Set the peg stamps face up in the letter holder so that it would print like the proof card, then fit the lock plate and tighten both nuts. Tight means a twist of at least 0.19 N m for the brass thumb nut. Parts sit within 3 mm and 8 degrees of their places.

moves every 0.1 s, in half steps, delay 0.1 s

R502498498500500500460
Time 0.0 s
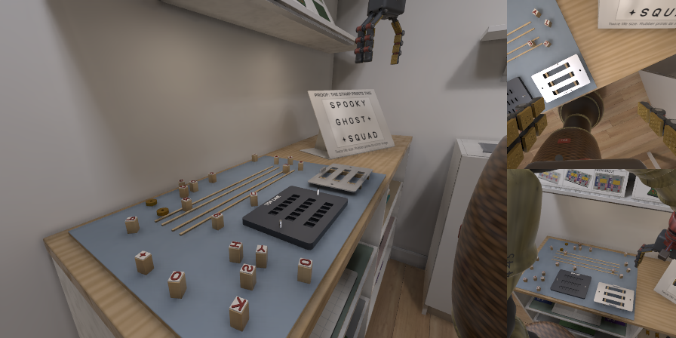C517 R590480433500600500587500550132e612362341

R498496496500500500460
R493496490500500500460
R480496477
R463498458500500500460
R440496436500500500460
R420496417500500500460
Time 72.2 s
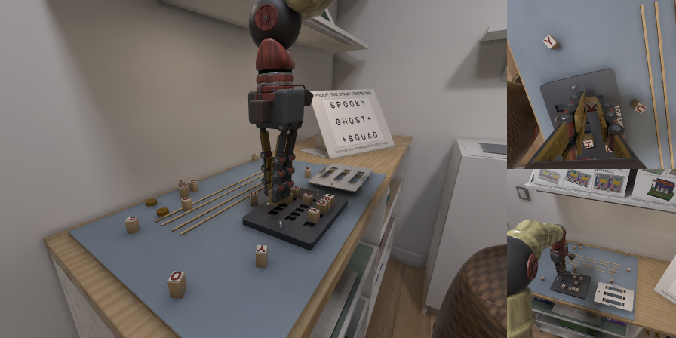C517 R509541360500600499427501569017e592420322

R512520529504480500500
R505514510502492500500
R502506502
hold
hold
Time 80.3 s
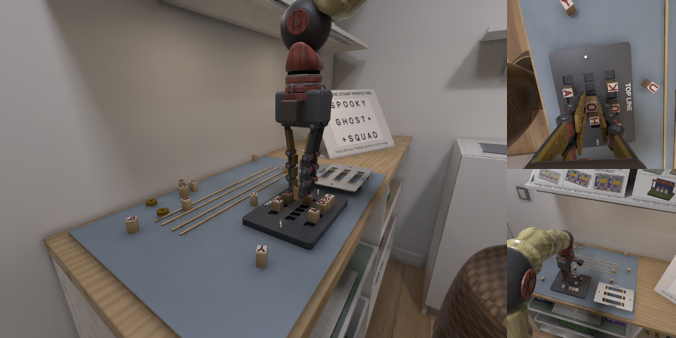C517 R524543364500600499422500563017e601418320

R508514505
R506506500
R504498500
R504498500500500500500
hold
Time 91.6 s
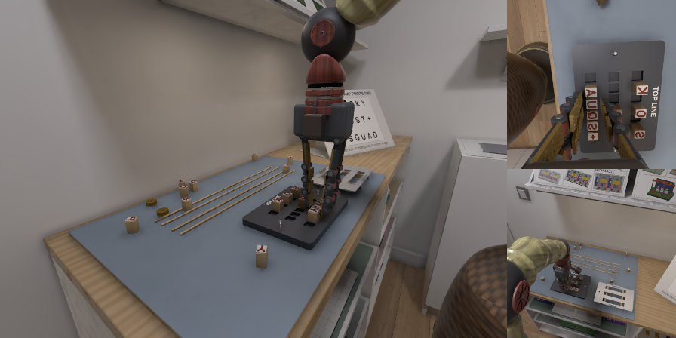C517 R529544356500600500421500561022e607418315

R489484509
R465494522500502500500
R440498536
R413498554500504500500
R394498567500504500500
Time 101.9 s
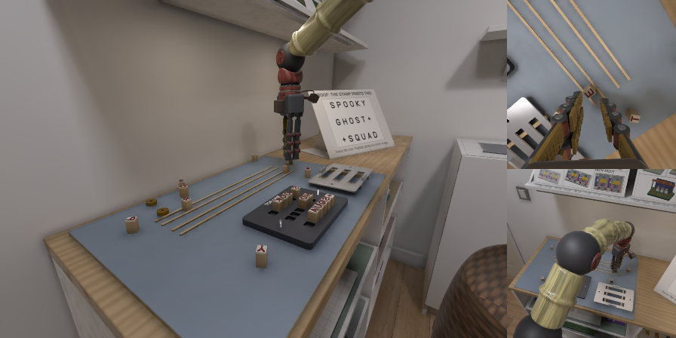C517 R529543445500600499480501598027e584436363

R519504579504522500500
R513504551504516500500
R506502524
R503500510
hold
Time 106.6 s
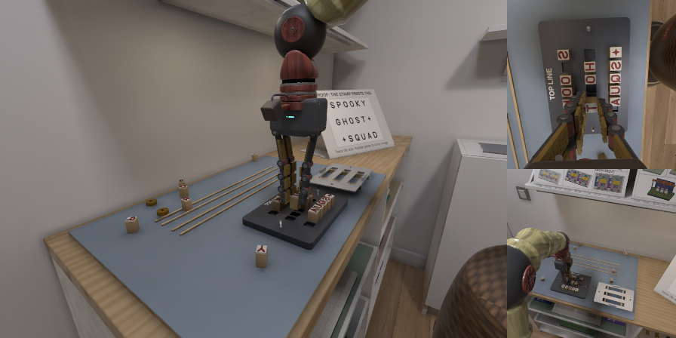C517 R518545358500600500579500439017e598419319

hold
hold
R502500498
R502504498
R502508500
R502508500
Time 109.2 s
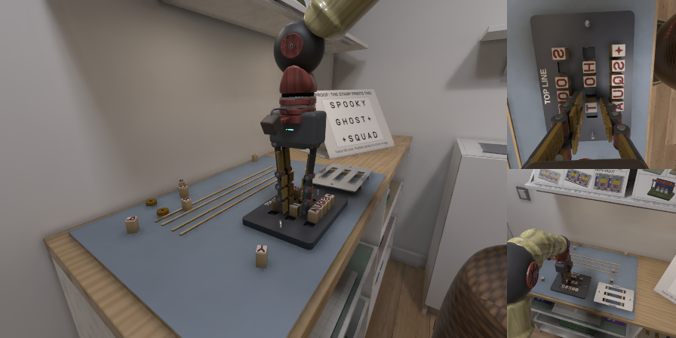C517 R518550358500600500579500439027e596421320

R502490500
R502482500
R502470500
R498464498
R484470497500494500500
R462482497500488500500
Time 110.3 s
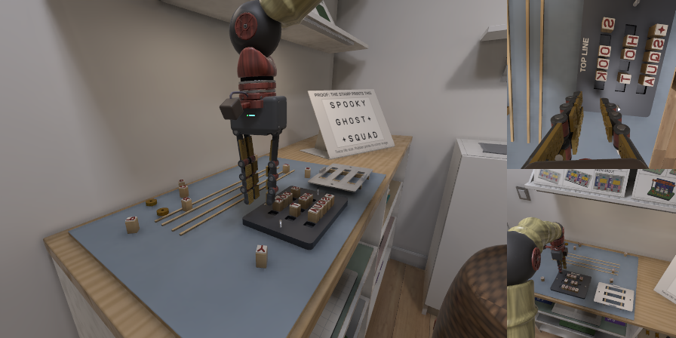C517 R494544356501600500591499459027e577425324

R353496490500458502500
R351496490500458502500
R353496488500460504500
R363498489498462504500
R379498490498466504500
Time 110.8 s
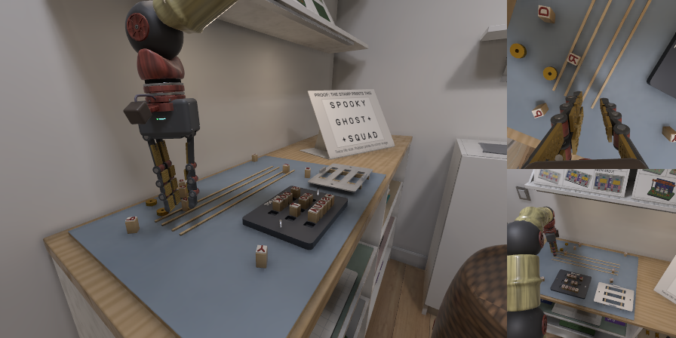C517 R453544353501600500600499496027e549441327

R411502494500474502500
R442504496500484504500
R472502498500492504500
hold
hold
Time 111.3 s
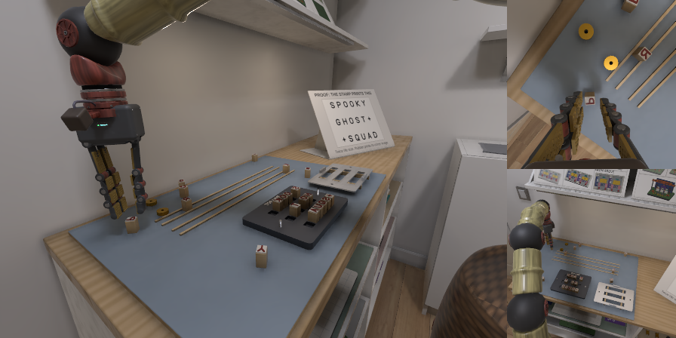C517 R438545352501600500600499509027e539451328

hold
hold
hold
R502506498
R502512498
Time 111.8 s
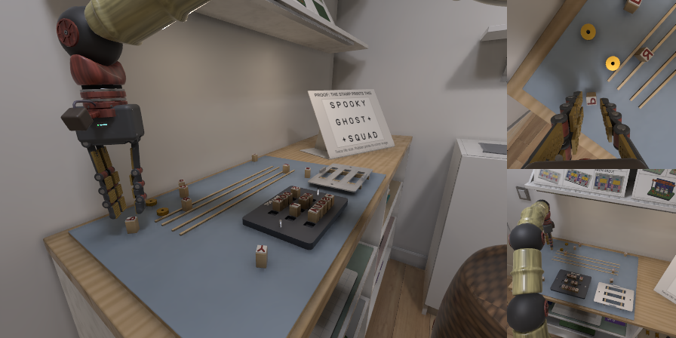C517 R438545352500600500600500509027e539450328

R504518498
R504518500
R504518500
R502516500500500500484
R502510498
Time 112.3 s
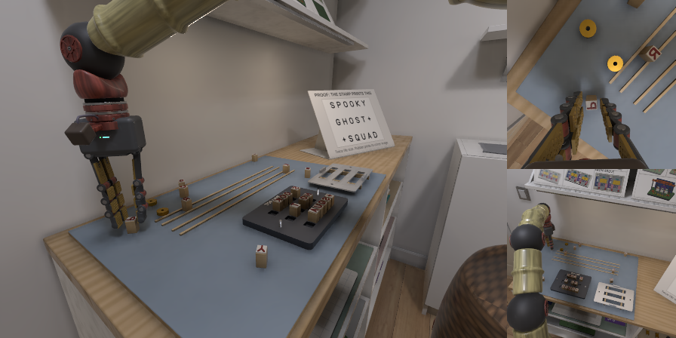C517 R438551352500600500600500509027e537452328

R502506498
hold
hold
hold
hold
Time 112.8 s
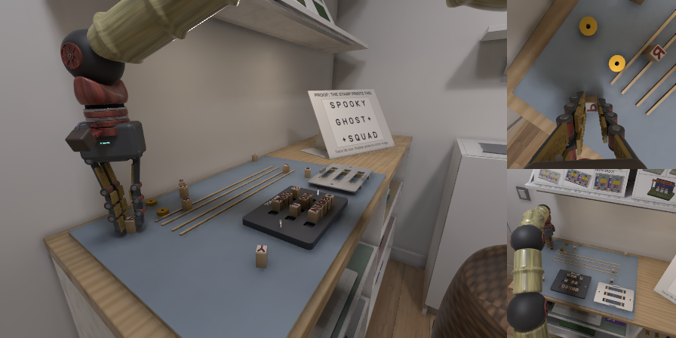C517 R438552352500600500600500509017e537453328

hold
R504488500
R504480500500498500500
R508462501500494500500
R518450503500488500500
R541446509500470500500
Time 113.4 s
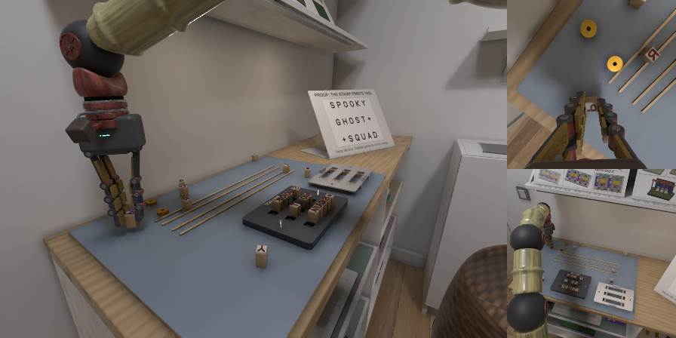C517 R439547352500600500599500513017e539450328

R567456518500448500500
R596474526500424500500
R614486532500408498500
R627496536500396498500
R629496537500392498500
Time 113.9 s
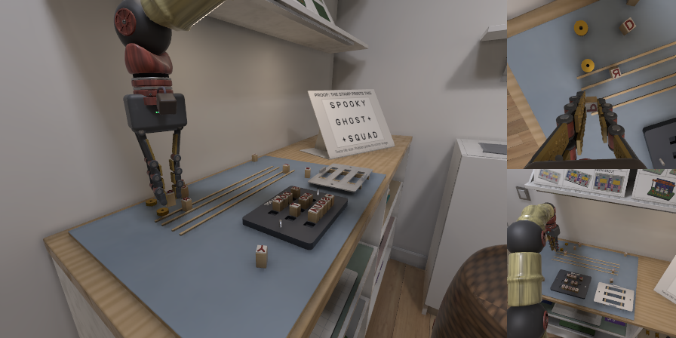C517 R462541359499600500570501572017e558435329

R633496535500390498500
R633496535500390496500
R633496537500390496500
R631496537502392496500
R629496537502394498500
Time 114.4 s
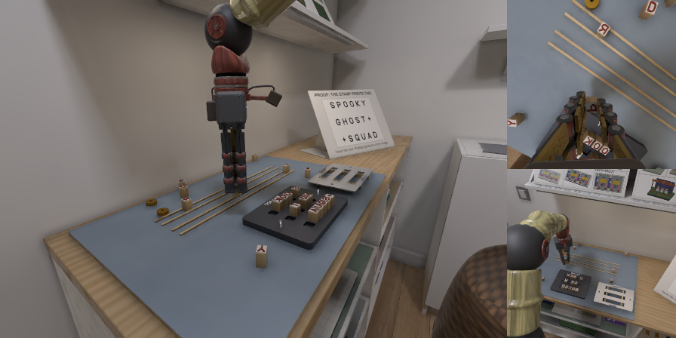C517 R495541368499600500482500598017e581425327

R625496534500398498500
R606498529500412498500
R584498522500430498500
R551502515502454498500
R527508508502476498500
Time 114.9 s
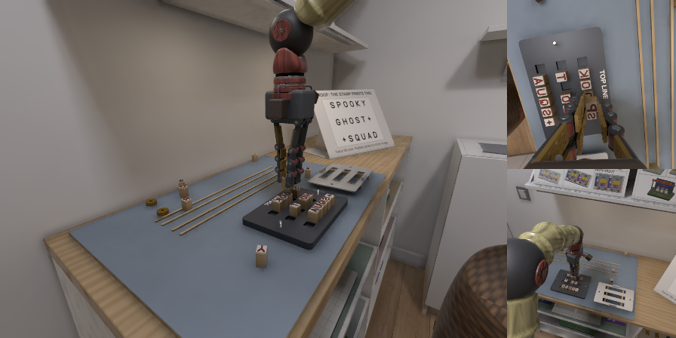C517 R519542375499600500422499563017e596420324

R510516503
R504518502500498498500
R504512500
R504504500
hold
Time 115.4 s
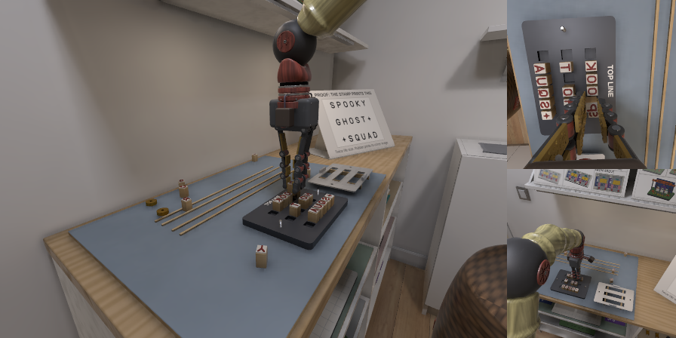C517 R520545375501600500421501561017e595421326

hold
hold
R500498500
R502502500
R502506500
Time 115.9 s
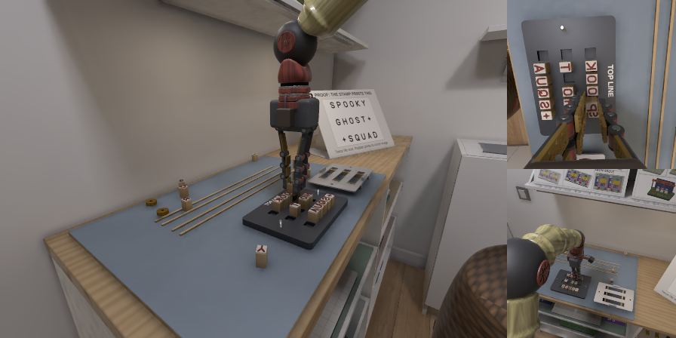C517 R520546376500600500421500562017e594421326

R502508500
R500508500
R500508502
R500508502
R502508500
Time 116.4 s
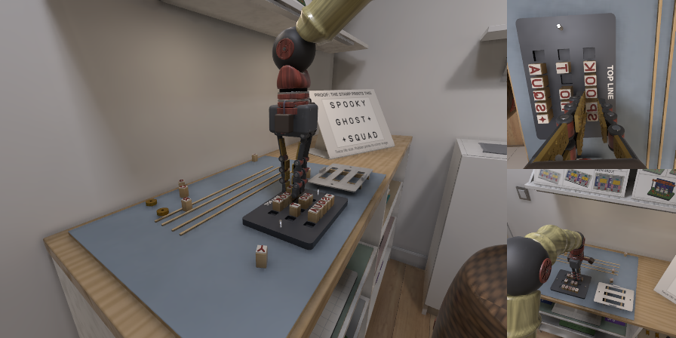C517 R520549376501600500421500562017e593422327

R502508500
R504508500
R502506500
hold
hold
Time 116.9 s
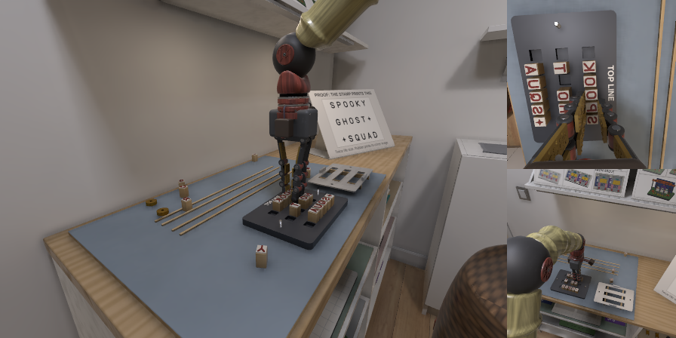C517 R520550376500600500421500562017e592422327

R502500500500500500510
R502498498
hold
hold
R504496500
hold
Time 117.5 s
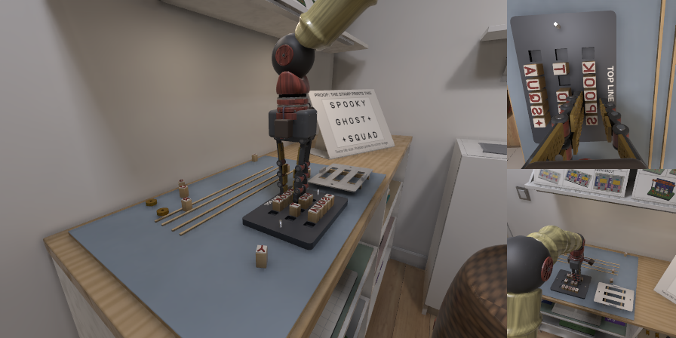C517 R519550376501600500421500562027e592422327

hold
hold
hold
R502490500
R502482500
R502470500
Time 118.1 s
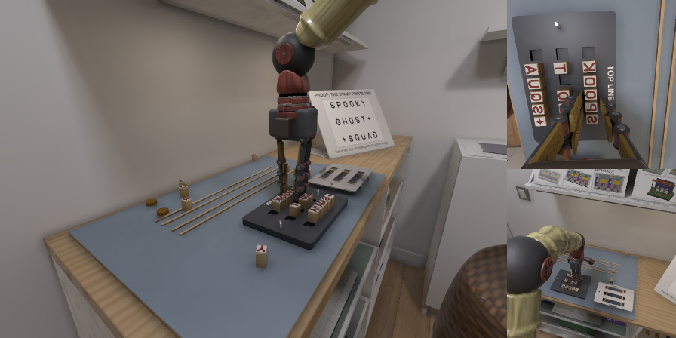C517 R520548376501600500421500562027e593422327

R498464500
R484468505500504502500
R465478512500508500500
R435490524500514500500
R406496534500520500500
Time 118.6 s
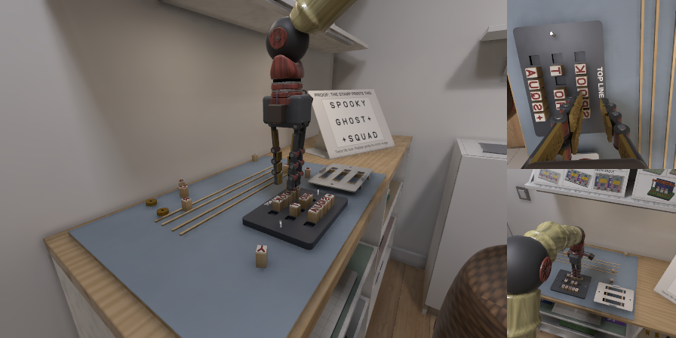C517 R510543379500600500426500567027e589422329

R385498544500524500500
R375498546500528502500
R369498549502528502500
R369496547502528502500
R367494549502528502500
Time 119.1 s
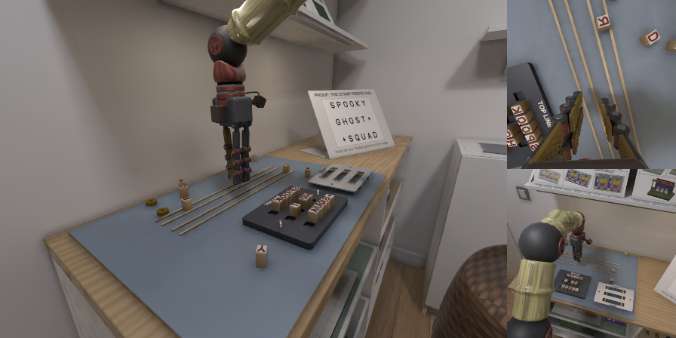C517 R477543391502600500443501582027e565435341

R371496549500530504500
R379498546502528504500
R392500539502524504500
R420502527502518504500
R447504520500512504500
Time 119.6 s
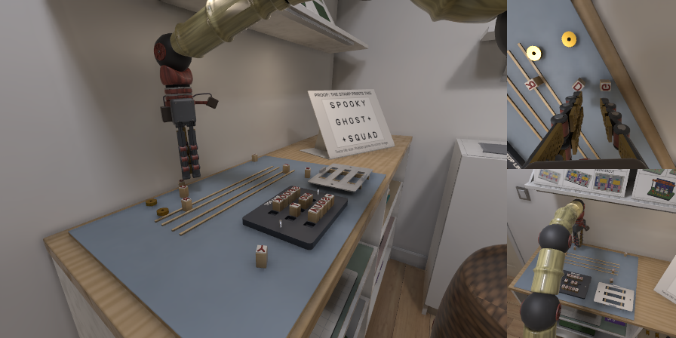C517 R450545401501600500461501592027e543455351

R477502510
R494498504
R502496500502500502500
hold
hold
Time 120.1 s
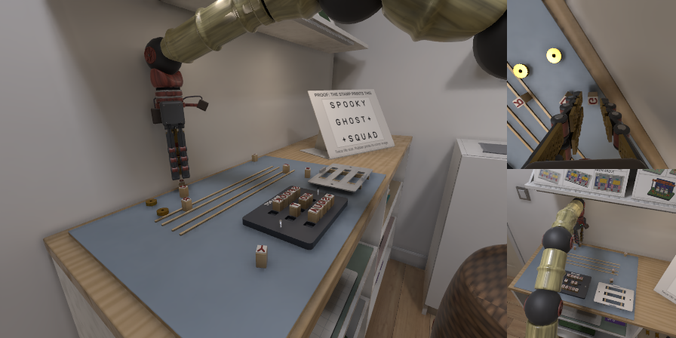C517 R448545402500600500463500593027e540458352

hold
R504504500
R504512502500502500500
R502518502500504500500
R502518504500506500500
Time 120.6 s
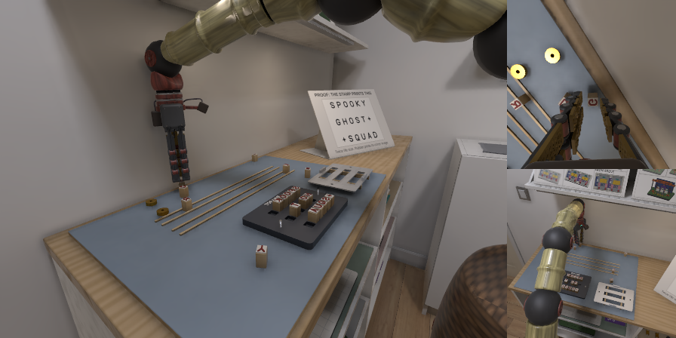C517 R448548403500600500464500593027e540460353

R502518502
R504516502500502500484
R504512500
R504506500
hold
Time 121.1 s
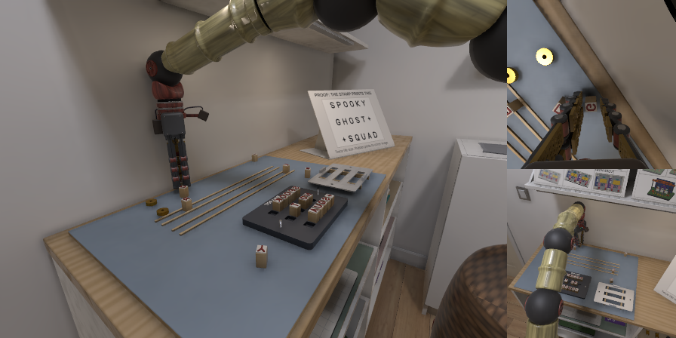C517 R448552403501600500466500594021e539461353

hold
hold
hold
hold
R502488498
R504480498
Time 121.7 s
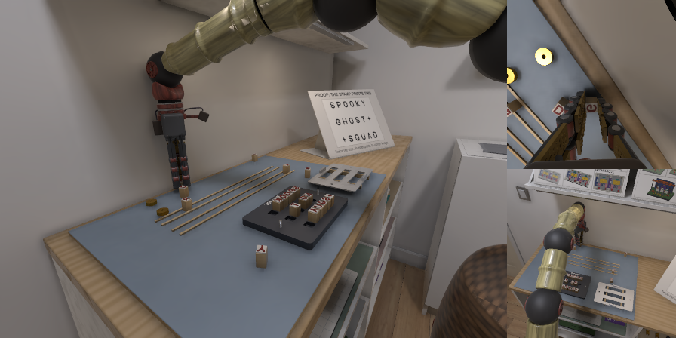C517 R448552403501600500466500594017e539461353

R510462495
R520448493500498500500
R545446485500492502500
R572456475500486500500
R604474463500480500500
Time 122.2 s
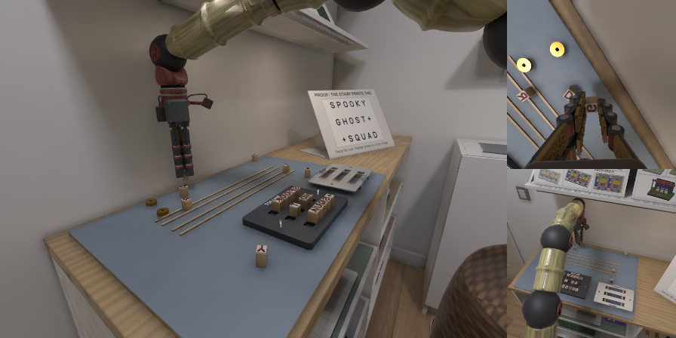C517 R456542400500600500461499592017e547450349

R621484456498476498500
R637494451498474498500
R643496450498474498500
R645496448500472498500
R647496448500472496500
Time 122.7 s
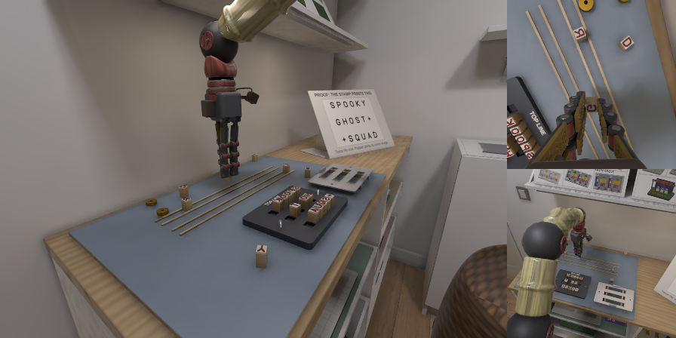C517 R488541389499600501442499581017e573430338

R645496448498472496500
R643498448498472496500
R635496453498474498500
R623496456500476498500
R594500466500482498500
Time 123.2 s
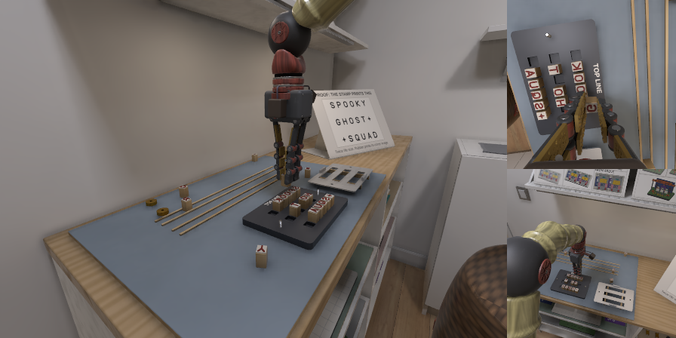C517 R523541376499600501425499566017e599420323

R563508478500488496500
R531516490498494496500
R512520497
R504516500
hold
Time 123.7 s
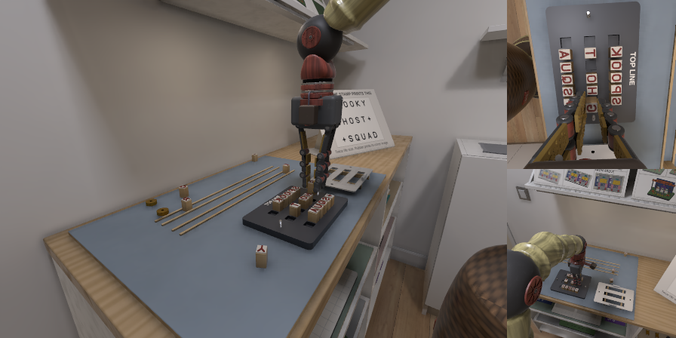C517 R531545373501600500421501561017e602419321

R504498498
hold
hold
hold
hold
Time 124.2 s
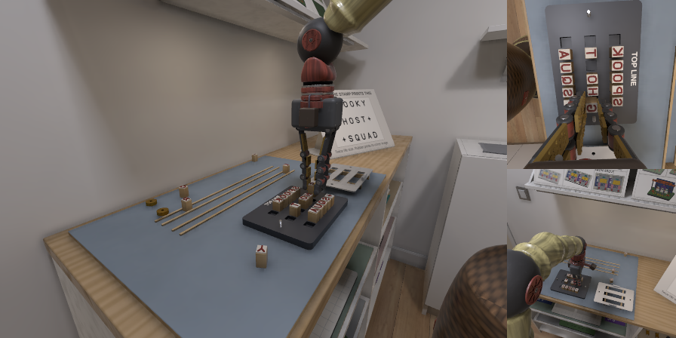C517 R531545373500600500421500561017e602419321

hold
R502500500
R502506500
R502510502
R500508502
R500506502
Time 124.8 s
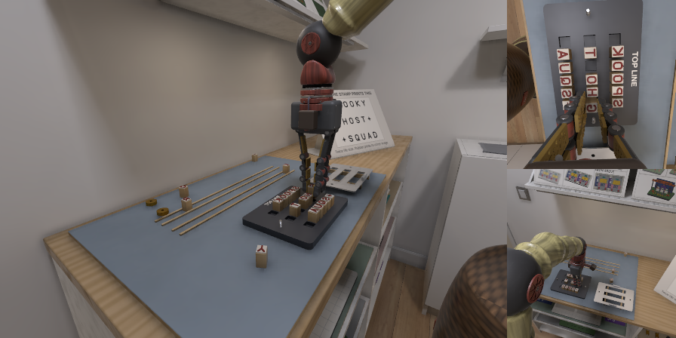C517 R531547374501600500421501561017e601420322

R500508500
R502508500
R502508500
R502508500
R502506500
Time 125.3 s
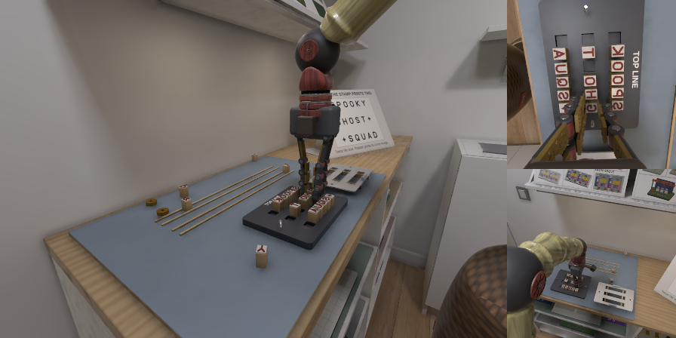C517 R530550374501600500421501561017e600420323

hold
R502498500
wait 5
R502498500500500502510
hold
hold
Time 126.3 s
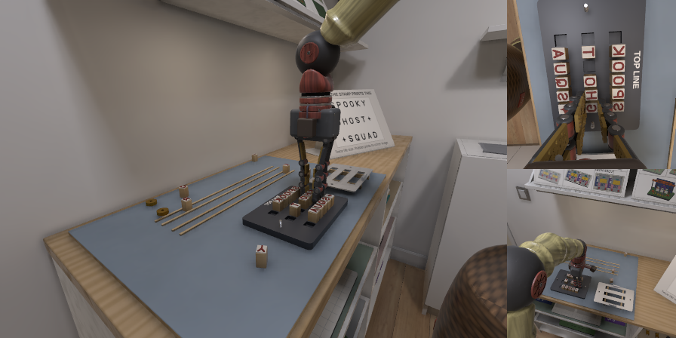C517 R531550374500600500421500561017e600420323

hold
hold
hold
hold
hold
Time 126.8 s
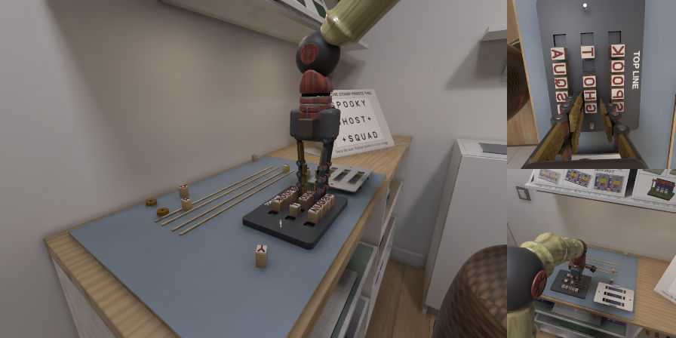C517 R530550374500600500421500561027e600420323

hold
R502490500500500500495
R502482500
R502470500
R504464500
R504468504500504500500
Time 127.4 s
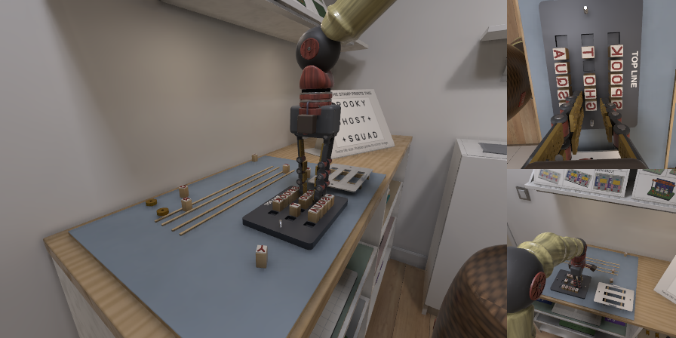C517 R530546374500600500421500561022e602419322

R505480514500510500500
R508490536500526500500
R514496561500546500500
R518496591500566500500
R521498611502582500500
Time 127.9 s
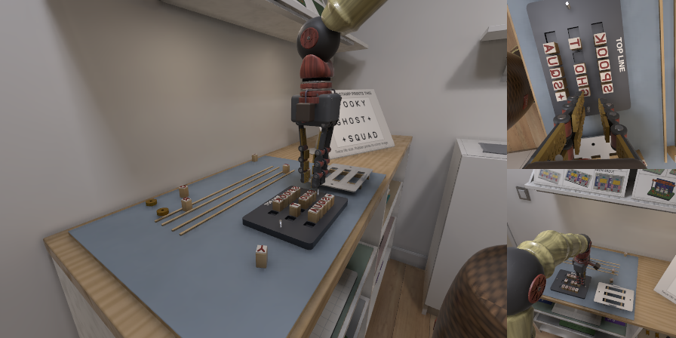C517 R532543383500600500437500578022e600420326

R524496623502590500500
R526496625502592500500
R526496617502588500500
R523500605502580498500
R517504577502560498500
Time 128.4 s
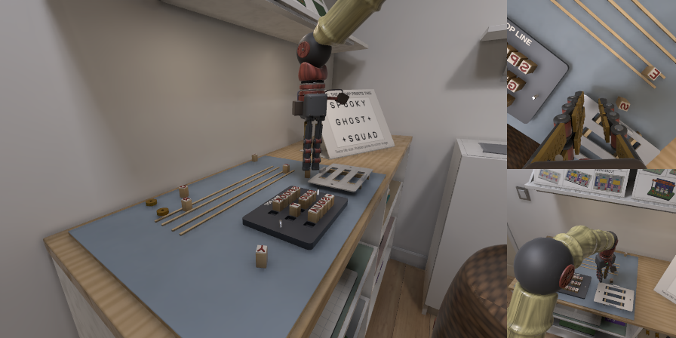C517 R538544415500600499515501599022e594424342

R511506551504540500500
R506502524504520500500
R505498508
hold
R502498500
